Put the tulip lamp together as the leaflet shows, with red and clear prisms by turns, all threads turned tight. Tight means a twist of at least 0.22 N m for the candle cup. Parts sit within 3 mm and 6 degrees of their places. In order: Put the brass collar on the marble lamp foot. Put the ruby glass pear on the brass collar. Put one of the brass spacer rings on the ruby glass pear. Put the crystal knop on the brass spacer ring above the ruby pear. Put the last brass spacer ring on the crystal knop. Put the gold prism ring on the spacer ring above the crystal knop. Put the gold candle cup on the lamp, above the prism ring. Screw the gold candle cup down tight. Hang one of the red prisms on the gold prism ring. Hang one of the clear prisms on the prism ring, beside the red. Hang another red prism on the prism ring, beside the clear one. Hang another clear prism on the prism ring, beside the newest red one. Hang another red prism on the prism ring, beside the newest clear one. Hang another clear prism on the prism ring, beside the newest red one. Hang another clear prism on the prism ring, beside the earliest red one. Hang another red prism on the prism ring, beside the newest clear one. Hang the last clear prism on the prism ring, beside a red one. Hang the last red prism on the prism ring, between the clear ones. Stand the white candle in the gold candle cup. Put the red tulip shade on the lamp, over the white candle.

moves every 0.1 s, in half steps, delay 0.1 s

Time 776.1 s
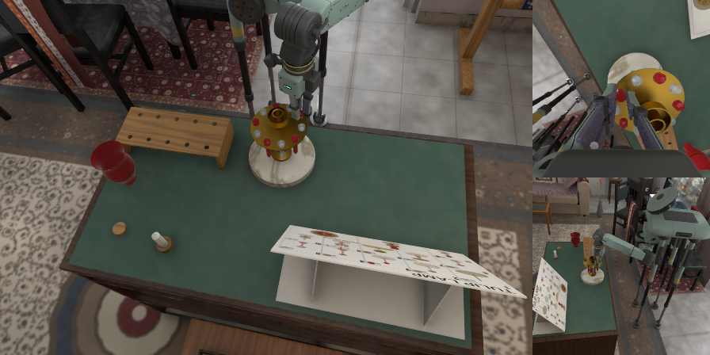C561 R504681393500600500443500418016e550645467

R500508502
hold
hold
hold
R500498500500500500507
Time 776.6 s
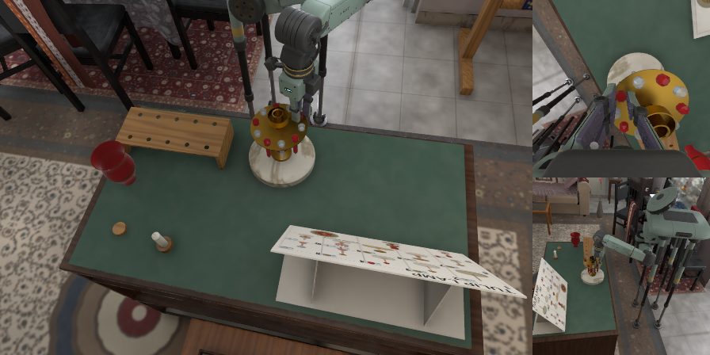C561 R504682393499600500443499418016e550646467

hold
R500500500
hold
hold
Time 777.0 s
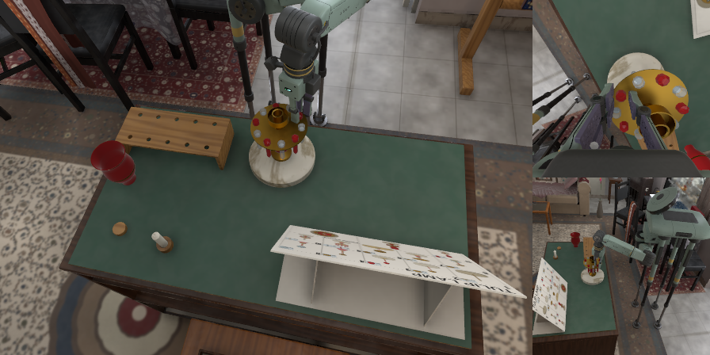C561 R504682393499600500443499418023e550646467

hold
R500480500
R498458498500500500521
R494434497500502498500
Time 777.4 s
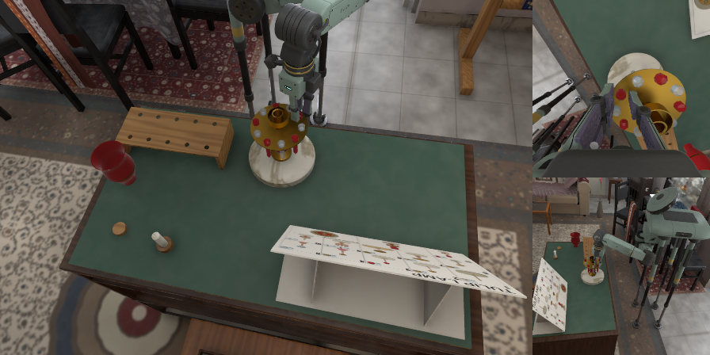C561 R504678393499600500443499418024e549644467

R485422492499504496500e478484471
R461430478497506495500e467492447
R436456465495508493500e457490435
R417482456495510491500
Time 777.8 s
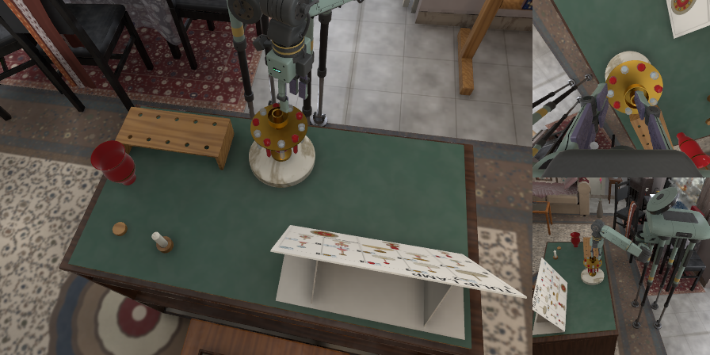C561 R496663389503600497439500421044e542640457

R408502450493510493500
R405514448491512493500
R406518450493512493500
R403520447491512493500
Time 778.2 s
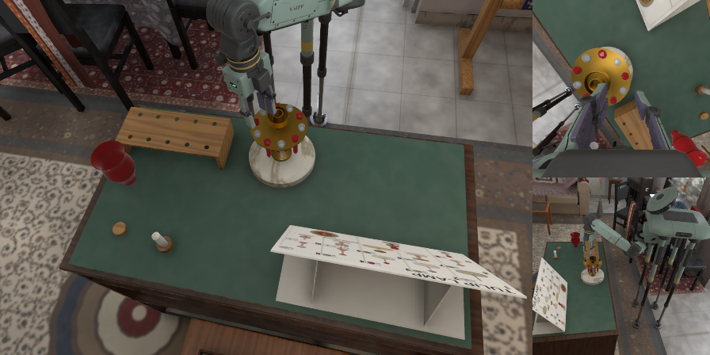C561 R473666376509599492432500427044e529637443

R405522448491512493500
R405522448491512493500e427508443
R406520448489512492500e425512447
R405522448489514492500
